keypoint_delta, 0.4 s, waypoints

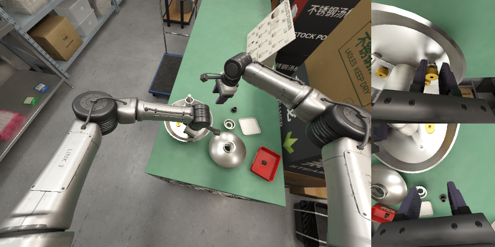R 152 527 391, -19 98 -2, -14 0 99, 52. L 25 624 262, -17 98 9, -49 0 -87, 25. Base. Camera 716, 0 90 43, 100 0 0

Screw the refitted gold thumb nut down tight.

R500500500 L499500497512500526490500481 B500500500
